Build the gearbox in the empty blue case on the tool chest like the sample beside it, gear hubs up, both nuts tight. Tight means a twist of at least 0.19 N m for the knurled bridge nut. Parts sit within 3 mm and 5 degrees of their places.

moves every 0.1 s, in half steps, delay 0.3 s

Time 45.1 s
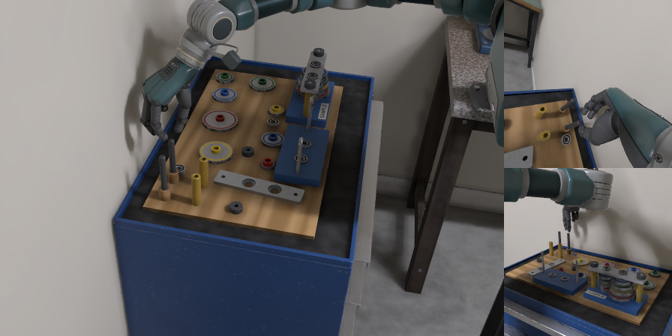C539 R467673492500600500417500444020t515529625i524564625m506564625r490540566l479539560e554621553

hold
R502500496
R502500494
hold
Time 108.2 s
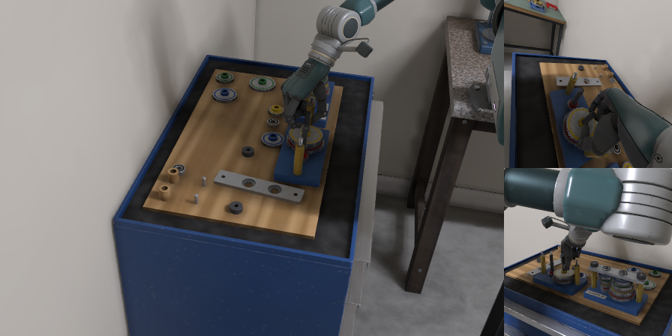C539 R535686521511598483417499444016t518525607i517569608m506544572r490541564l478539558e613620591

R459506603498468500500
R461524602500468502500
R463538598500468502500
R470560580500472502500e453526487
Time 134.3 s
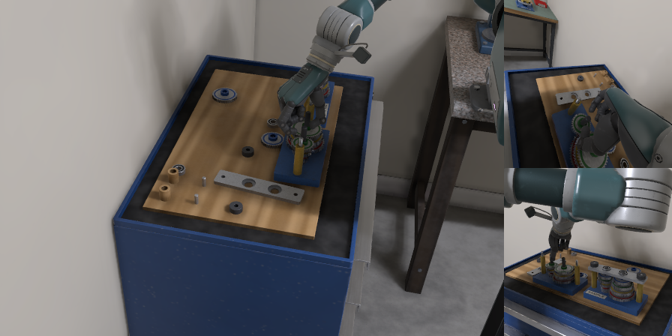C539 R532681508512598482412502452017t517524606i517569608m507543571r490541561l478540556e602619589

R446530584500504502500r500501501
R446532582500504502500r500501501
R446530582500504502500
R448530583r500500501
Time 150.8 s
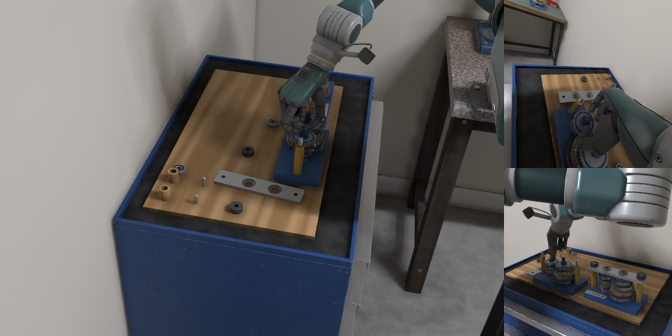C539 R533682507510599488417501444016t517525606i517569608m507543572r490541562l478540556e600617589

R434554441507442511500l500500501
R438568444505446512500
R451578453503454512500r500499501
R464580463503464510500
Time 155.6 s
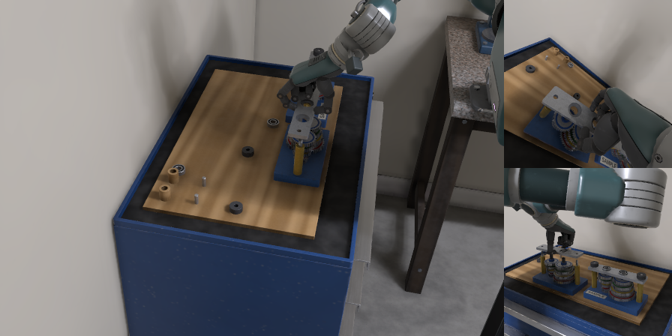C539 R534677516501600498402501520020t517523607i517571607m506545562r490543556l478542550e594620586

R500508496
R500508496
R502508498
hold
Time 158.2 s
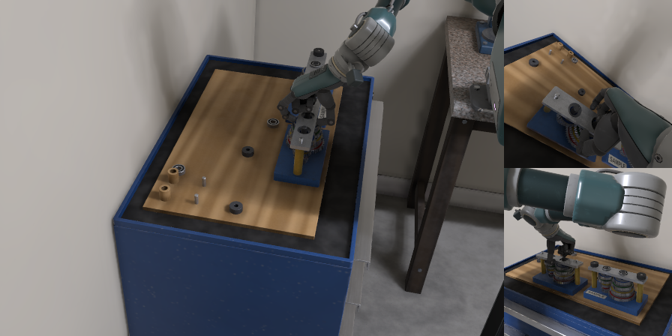C539 R535684516501600497402501519027t516518607i516576608m506544566r490542558l478541553e596623586

R502454496m500501502r500500502l501499503e500470504
R502466498r500500502e502474504
R502482498r500500502l500500502e504488502
Rr500499501e506500502
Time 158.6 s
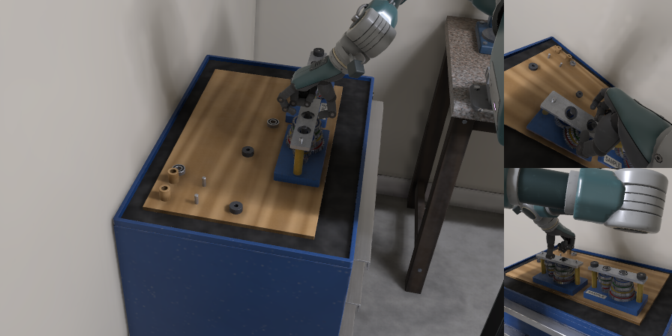C539 R535679516501600497402501519028t516517607i516577608m506543573r490541563l478540556e596621587

Rr500499501
hold
Rt501499501i500501502m500500501
Rt502494509i501508511m499501514
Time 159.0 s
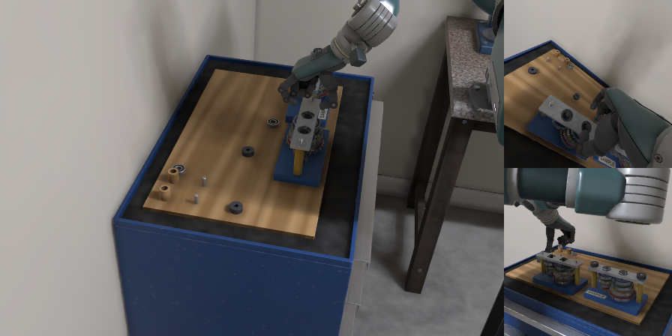C539 R535674516501600497402501519028t516517607i516577608m506544574r490541565l479539559e596618587

Rt502485515i503519516m499512534
Rt500477514i507525513m499542547
Rt498477507i506516506m501554536
Rt500485502i505506502m501550517
Rt500494500i502503500m501528503
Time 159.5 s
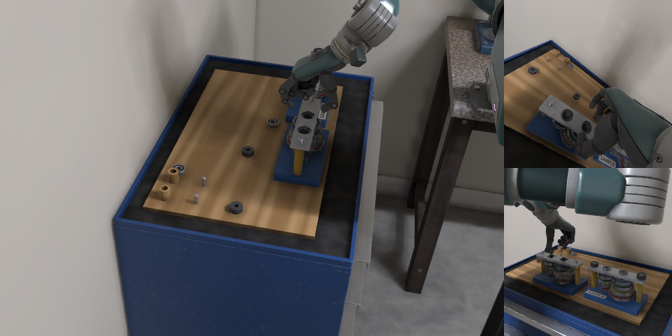C539 R535674516501600497402501519034t517514612i516582615m505543582r490540566l479539560e596618587

Rt499498500m501513500
Rt498499500
R498498494500498500500t498509501i500494501m500494500
R493496485500494500500t499515501i500488501m500488500
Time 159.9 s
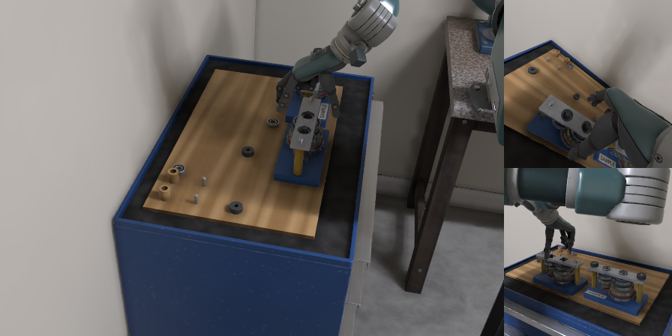C539 R535674516501600497402501519096t517489623i523604625m506602625r490540566l479539560e596618587

R484494473500490500500t500513501i500488501
R475492462502486500500t500509501i500489500m500489500
R465492453502480500500i500489500m500488500
R460490445502476500500t500502498i500490500m500488500
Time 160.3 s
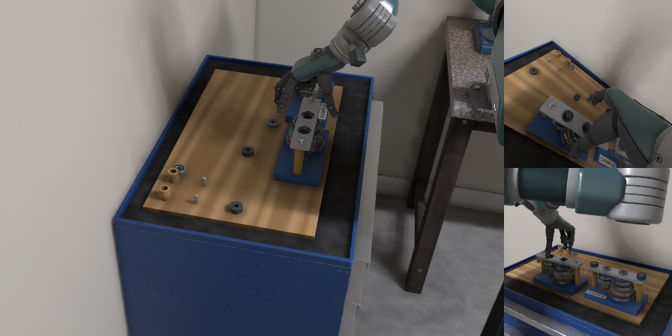C539 R535674515501600497402501518096t515491624i523602625m506603626r490540566l479539560e595618587

R458490441502476502500t500506499i500490500m500488500
R458494439500476502500t500509500i500489500m500488500
R458496441500474502500t500510500i500489500m500489500e452496467
R456500441500474502500t500510500i500494500m500494500e452494465
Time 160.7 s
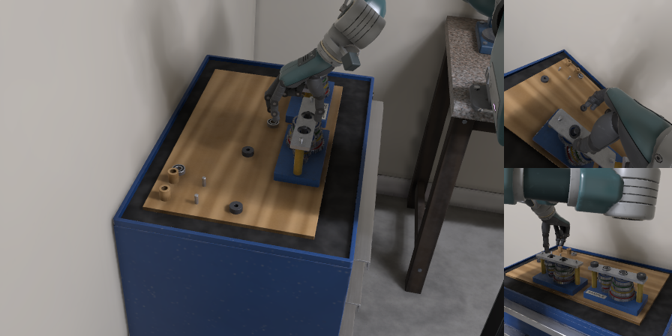C539 R527672506502600498400502504066t515504625i523585626m506585626r490540566l479539560e585619582

R456502441502474502500t500510500i500496500m500496500
R458508439502474500500t500501499i500497499m500497499
R460514441500474500500t501512498i500491498m500492498r500500498l500500498
R460522443500476502500t500503500i501500500m500500499r499500500l501500500
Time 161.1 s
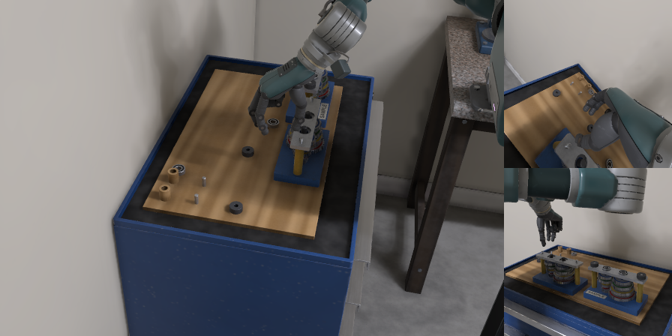C539 R519671496501600498401501488045t515513625i523573626m506573626r490540566l479539560e574618575

R462530447500478502500t500509499i500497500m500498500l500500499
R465538449500480502500t499499501i500504501m500504501r500500501l500500501
R469546456500482502500
R476556464500484502500e482524471
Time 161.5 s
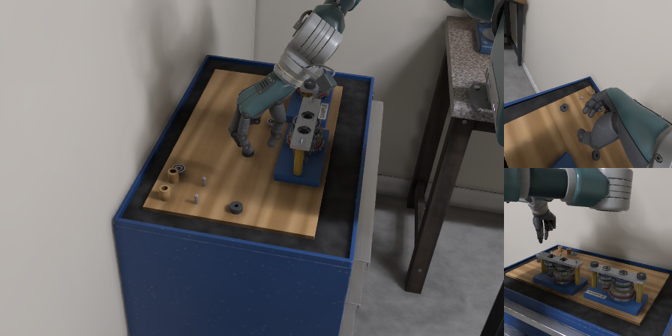C539 R509674482501600499405501468028t516524624i523567625m506567624r490540565l479539559e565620567

R484560475500488502500e488526475
R491558485t500499500e495528484
R497548490500496502500
R500534494
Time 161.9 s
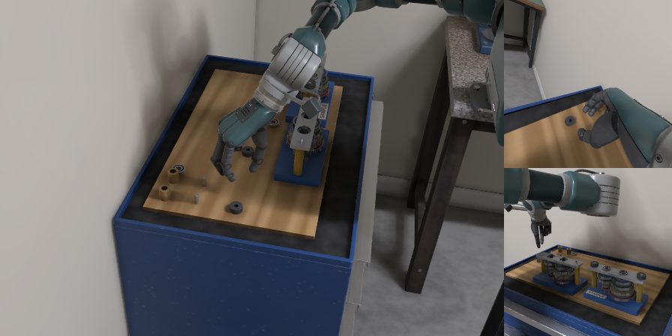C539 R502684473500600500410500455032t515523625i523570625m506571625r490540566l479539560e559624559

R502522496
hold
hold
hold
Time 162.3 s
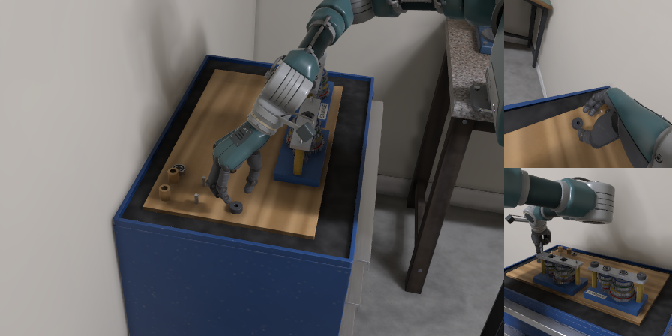C539 R500694471500600500412499452033t515523625i523570626m506571625r490540566l479539560e559630556

R502512496
R502526496
R504530496
R504524498t500504500i500497500m500498500
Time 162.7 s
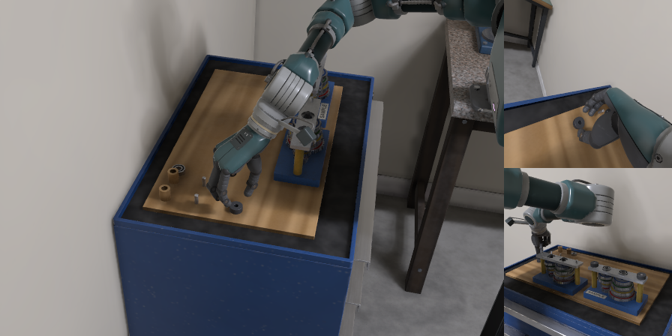C539 R500695472499600499412499452033t515523625i523570626m506571625r490540566l479539560e559631556

R502516498t500506500i500495500m500495500
Ri500495500
Rt500505500i500494500m500495500
Rt500504500m500495500
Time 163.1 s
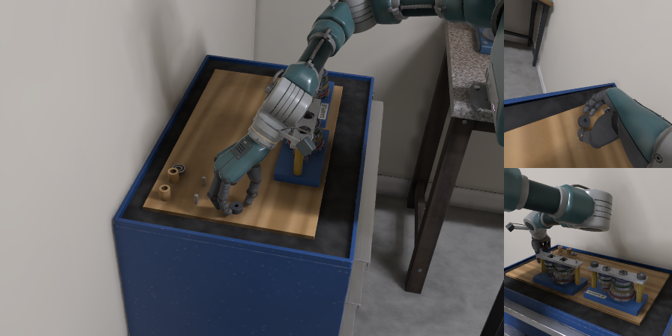C539 R500701471500600499412499452030t515524625i523569626m506570625r490540566l479539560e560634555

Rt500502500i500499500m500499500
Rt501507498i500498499m500498499r500500499l500500499
Rt501512496i499495498m500497498r500500497l501500497
R502492498t501513496m500495498
R504482498t501512497i499492498m500493498r500500497
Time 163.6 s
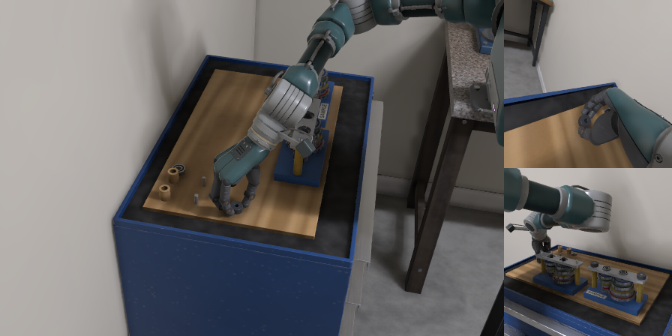C539 R500701471499600499412499452021t515528625i524564626m506565626r490540566l479539560e560634555

R510468503500486500500r500500497l501501497
R519458511500470500500
R531456520502454500500r500500497e511440539
R538458525502444500500t502513496i499494498r500500497l500500498
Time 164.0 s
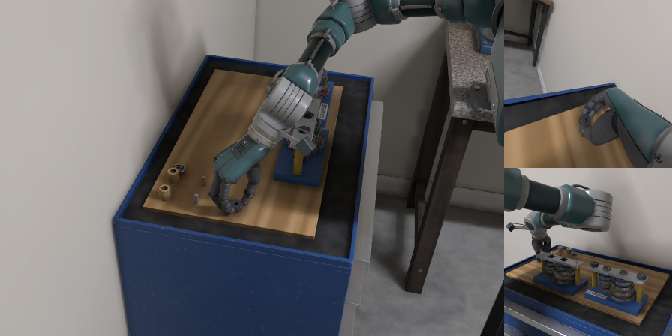C539 R500700471500600499412499452019t515531624i524564625m506565625r490540563l479539557e560634556

R540460527500440498500
R540464527500438498500r500501497l500500498
R540466525500438498500
R540468525500438498500
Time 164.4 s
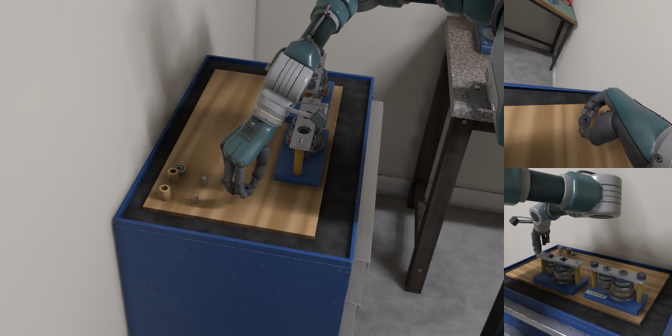C539 R506691475499600500430499429019t515530624i524563625m506564625r490540560l479540554e562623563

R540466525500436498500r499501499l500501499
R542466525500436498500
R542466525500438498500
R540468525500438498500r500502499l500501499
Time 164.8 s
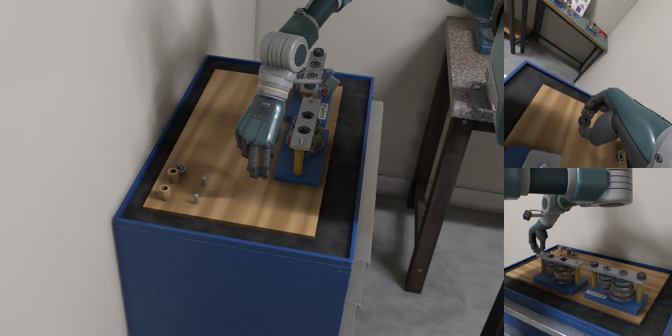C539 R513685481499600500462500408019t515530624i524563625m507564625r490541557l479540552e566616569

R540468525500438498500
R540468525502438498500e496492498
R535472522502448498500e494490496
R525478516502460498500e494492496
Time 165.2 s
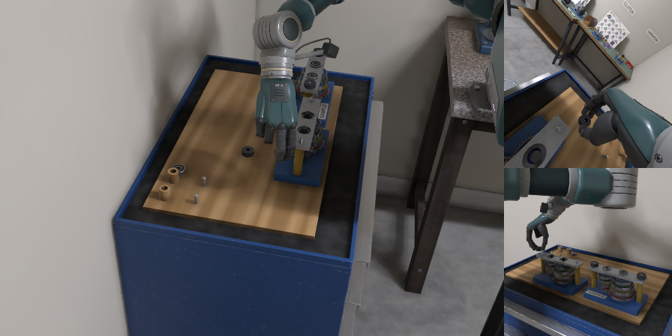C539 R522677487499600499511500401019t515530624i524563625m507564625r490542556l478541551e569617571

R516488507500476498500e494494496
Re498502498
hold
R502500498
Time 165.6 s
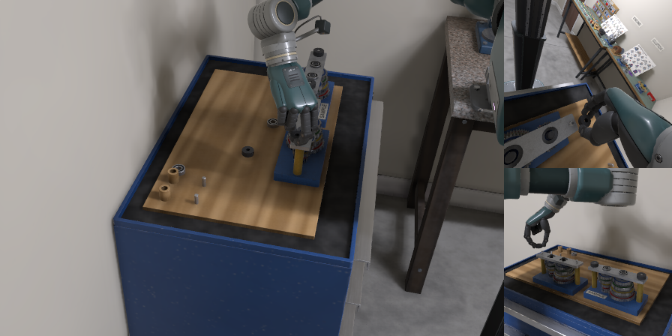C539 R529672492499600499546500411019t515530624i524563625m507564625r490543556l478542551e569616571

hold
hold
R505502508
R511506519
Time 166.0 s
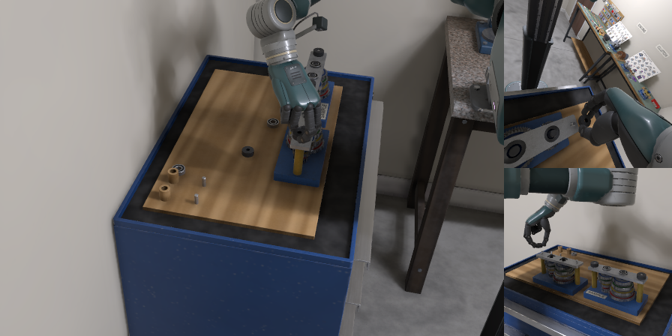C539 R529671493499600499550500413019t515530624i524563625m507564625r490543556l478542551e569616571

R511512519500500498500
R507516511
R502516502
R502514498
R502510496
